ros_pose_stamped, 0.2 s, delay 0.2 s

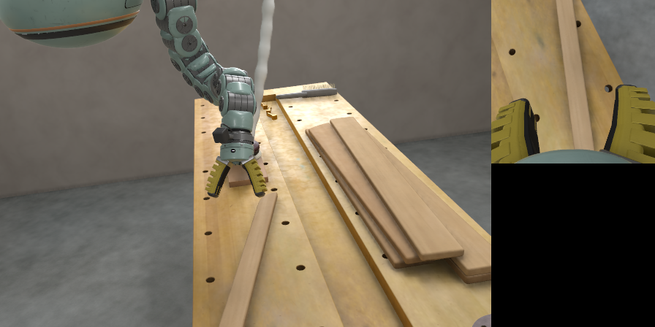R 368 -302 200, -7 -56 -83, -99 13 0, 69. Camera 481 -1178 644, -9 91 -40, 99 5 -11
pose: {position: {x: 0.3683, y: -0.3022, z: 0.1998}, orientation: {x: 0.631, y: -0.717, z: 0.194, w: 0.222}}
gripper: {position: 0.0690}

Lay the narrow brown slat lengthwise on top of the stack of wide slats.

pose: {position: {x: 0.3686, y: -0.3015, z: 0.1609}, orientation: {x: 0.632, y: -0.717, z: 0.193, w: 0.221}}
gripper: {position: 0.0680}
